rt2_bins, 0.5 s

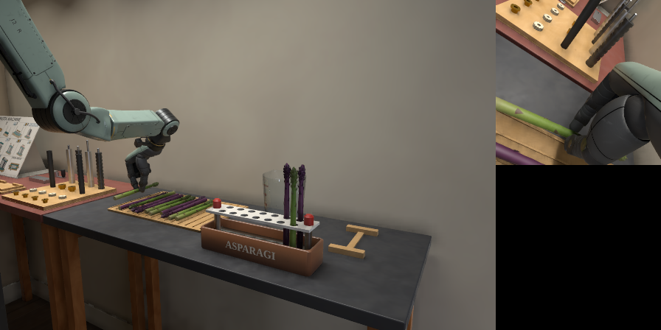R 586 -182 52, 2 3 -100, 64 77 3, 0, tips 19 42 148, 22 67 150, 8 53 78, -14 50 70. Base. Camera -639 -500 354, 98 -5 -18, -5 -100 0

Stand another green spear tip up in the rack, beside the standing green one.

0 120 101 150 125 113 123 255 128 128 128 128 128 128 128 128 128 128 128 128 128 128 128
